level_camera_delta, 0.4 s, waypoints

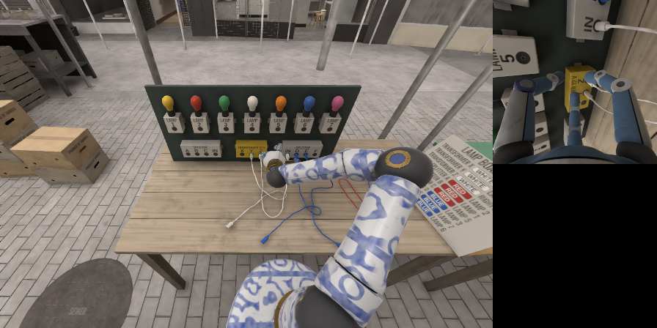R 122 586 638, 8 41 91, -43 84 -34, 36, tips 0 -26 147, 22 13 147, -22 13 146. Base. Head 0 46. Camera 775, 0 72 70, 100 0 0

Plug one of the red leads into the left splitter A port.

R658428446491568504501t500500500i499499500m501500500 B500500500
